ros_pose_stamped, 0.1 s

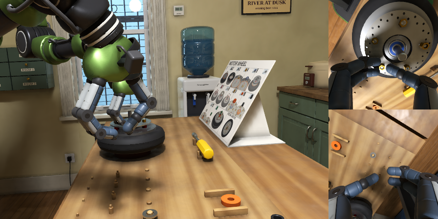R 445 -382 169, 0 0 -100, -85 -52 0, 16, tips 0 -17 130, 12 16 131, -12 16 131. L 447 -52 107, 0 -1 -100, 81 59 -1, 10, tips 0 14 129, 12 -13 131, -12 -13 131. Base. Camera 486 -800 284, 7 98 -18, 100 -8 -4
right_pose: {position: {x: 0.4450, y: -0.3823, z: 0.1687}, orientation: {x: 0.873, y: -0.489, z: -0.001, w: 0.001}}
right_gripper: {position: 0.0158}
right_thumb: {thumb_x: 0.0000, thumb_y: -0.0172, thumb_z: 0.1296}
right_index: {index_x: 0.0115, index_y: 0.0156, index_z: 0.1306}
right_middle: {middle_x: -0.0115, middle_y: 0.0157, middle_z: 0.1308}
left_pose: {position: {x: 0.4473, y: -0.0522, z: 0.1072}, orientation: {x: 0.454, y: 0.891, z: -0.006, w: 0.001}}
left_gripper: {position: 0.0097}
left_thumb: {thumb_x: 0.0000, thumb_y: 0.0139, thumb_z: 0.1294}
left_index: {index_x: 0.0115, index_y: -0.0128, index_z: 0.1306}
left_middle: {middle_x: -0.0115, middle_y: -0.0130, middle_z: 0.1305}
base: {forward: 0.0000, left: 0.0000, turn_left: 0.000}

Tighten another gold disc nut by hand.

right_pose: {position: {x: 0.4448, y: -0.3822, z: 0.1687}, orientation: {x: 0.873, y: -0.489, z: -0.001, w: 0.001}}
right_gripper: {position: 0.0165}
right_thumb: {thumb_x: 0.0000, thumb_y: -0.0167, thumb_z: 0.1299}
right_index: {index_x: 0.0115, index_y: 0.0155, index_z: 0.1307}
right_middle: {middle_x: -0.0115, middle_y: 0.0160, middle_z: 0.1309}
left_pose: {position: {x: 0.4473, y: -0.0507, z: 0.1084}, orientation: {x: 0.233, y: 0.972, z: -0.001, w: 0.001}}
left_gripper: {position: 0.0096}
left_thumb: {thumb_x: 0.0000, thumb_y: 0.0139, thumb_z: 0.1296}
left_index: {index_x: 0.0115, index_y: -0.0126, index_z: 0.1306}
left_middle: {middle_x: -0.0115, middle_y: -0.0128, middle_z: 0.1306}
base: {forward: 0.0000, left: -0.0001, turn_left: 0.000}
